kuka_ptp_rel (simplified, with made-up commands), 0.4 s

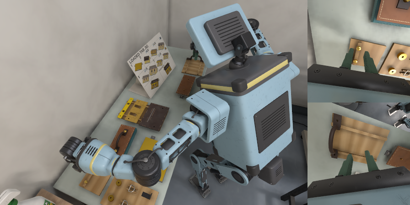R joints 140 33 -112 82 -72 81 -20, 592 -216 101, -1 0 -100, -90 43 0, 34. L joints 111 108 -84 73 94 -88 -91, 238 774 58, -1 -1 -100, -83 -55 1, 29. Torso joints 354. Base. Camera -219 667 877, 58 -34 -74, -55 -83 -4

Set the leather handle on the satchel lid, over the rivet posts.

R: PTP_REL {A1 -1.01, A2 -0.36, A3 -1.67, A4 -13.98, A5 1.83, A6 2.12, A7 8.57}
L: PTP_REL {A1 0.06, A2 0.07, A3 0.32, A4 0.04, A5 -0.06, A6 -0.26, A7 0.00}
SET_torso({t1 -1.7})
